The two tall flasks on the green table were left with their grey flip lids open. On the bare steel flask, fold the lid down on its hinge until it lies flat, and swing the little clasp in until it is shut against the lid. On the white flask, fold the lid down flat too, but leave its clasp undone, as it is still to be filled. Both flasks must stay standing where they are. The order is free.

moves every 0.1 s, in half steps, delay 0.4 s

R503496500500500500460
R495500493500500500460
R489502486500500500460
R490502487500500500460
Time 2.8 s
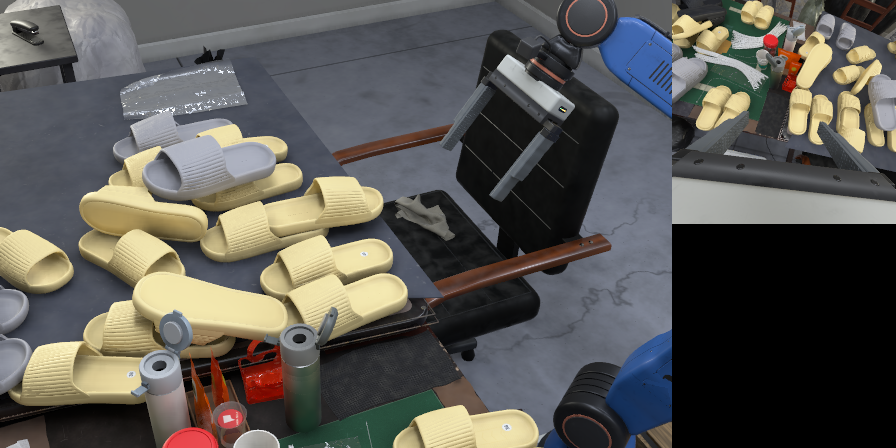C537 R551678515444580480454489588128

R497498495499500502460
R502498501499500502460
R502498501500500500460
R503498500500500500460
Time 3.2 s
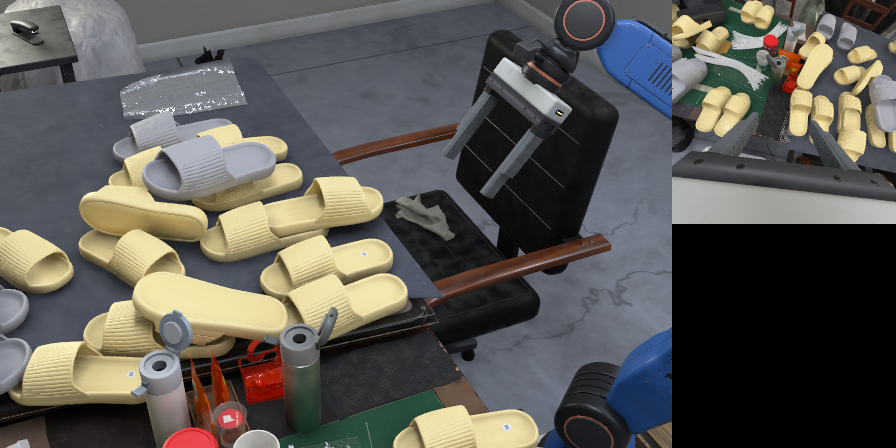C537 R549679513444580480454489588086

R503496500500500500483
hold
hold
hold
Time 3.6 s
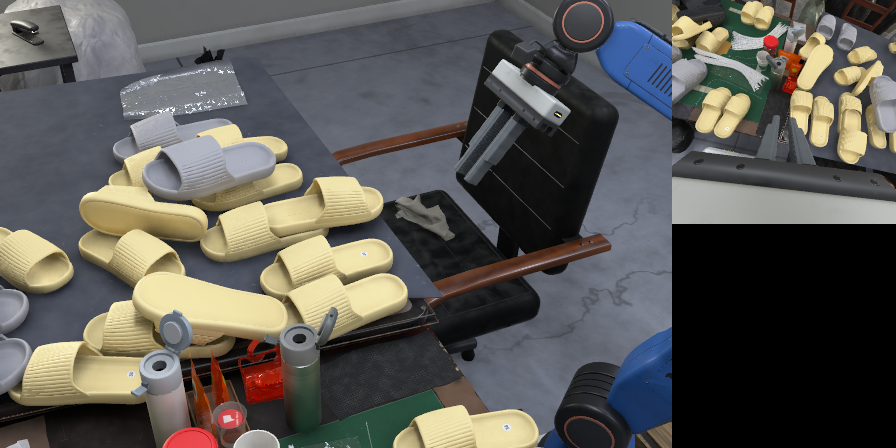C537 R549679513444580480454490588004

hold
hold
R504494501
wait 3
R485502496
R466508491497500500500
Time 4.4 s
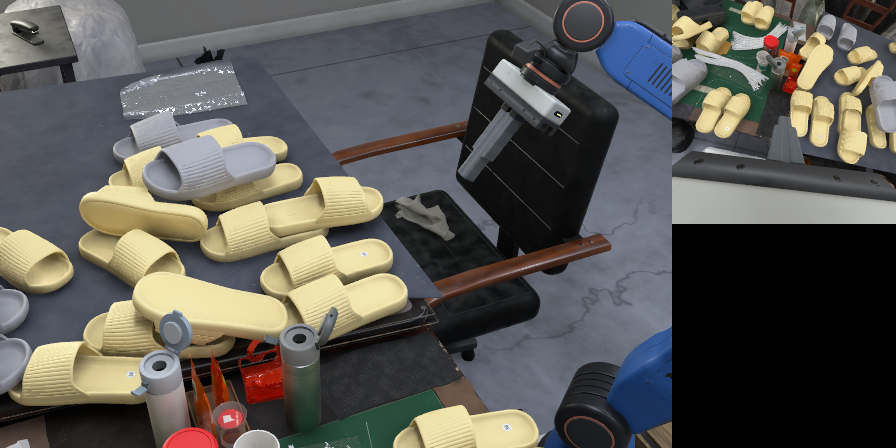C537 R549679513444580480454490588000

R439518479
R421526470497498500500
R413536455494498501500
R415546447
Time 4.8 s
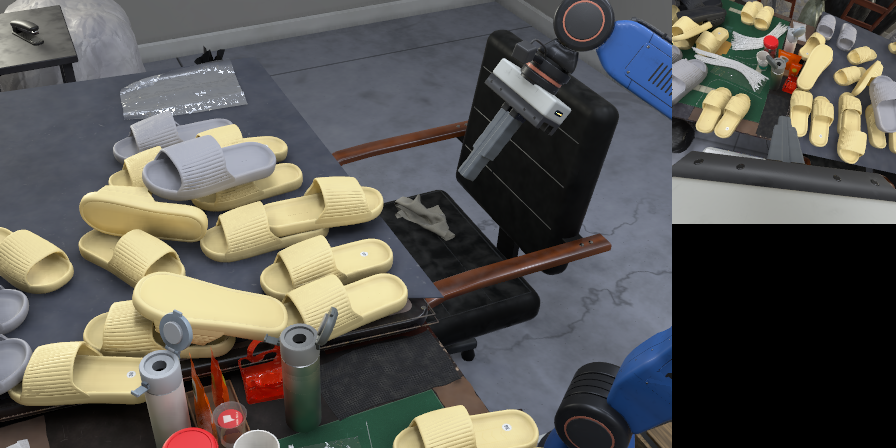C537 R548679513444580480454490588000

R427552434494500501500
R438556424493500502500
R451560417493498502500
R461564415493498502500
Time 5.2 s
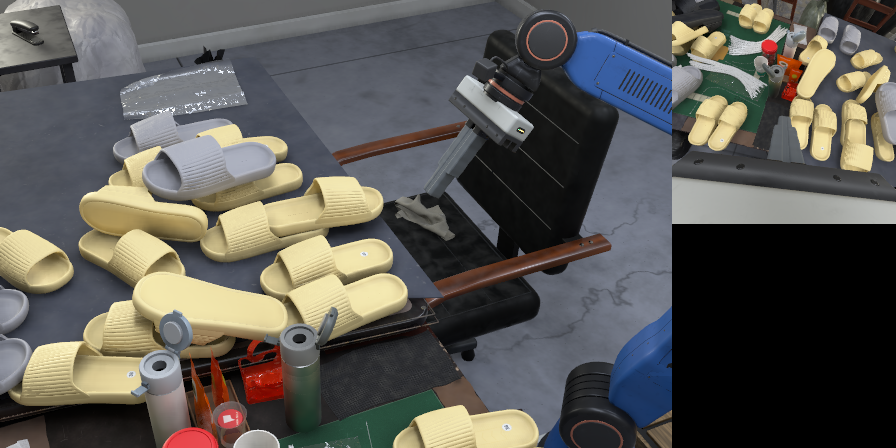C537 R533685507444580478453492588000

R471566412493498499500
R473566412493500499500
R473564416494500501500
R469560426496498502500
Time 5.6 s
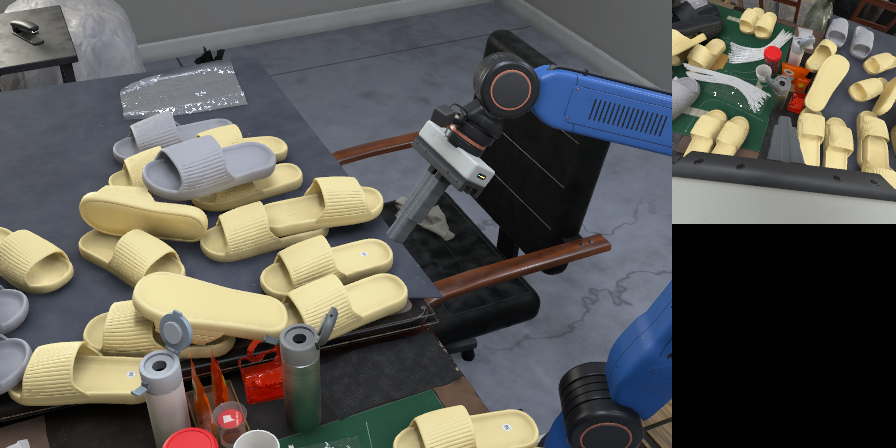C537 R519697492445579475453495588000

R466544450496498502500
R464528474
R473512491
R486504499
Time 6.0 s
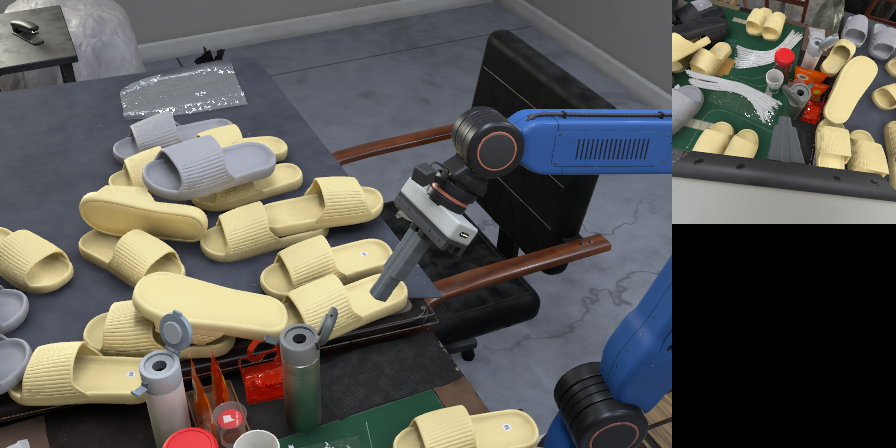C537 R513711474445579472453499588000

R496496502
hold
hold
hold
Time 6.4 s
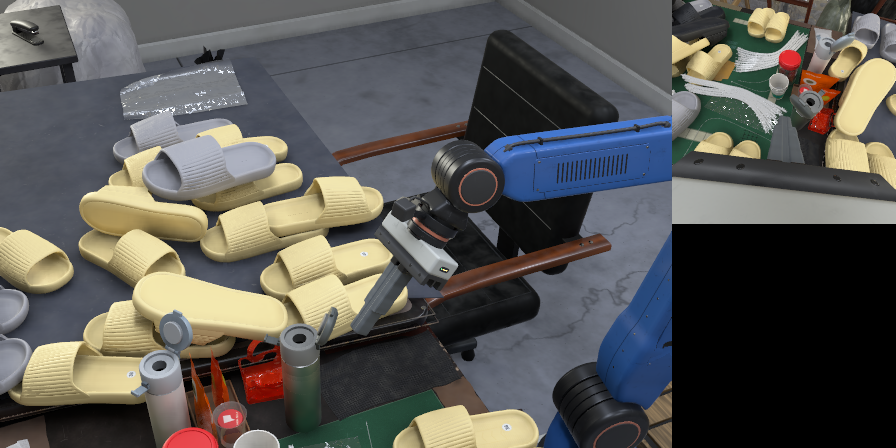C537 R506718467445578471453500588000

R489498501
R473498504
R462488505
R460474509
R454474509
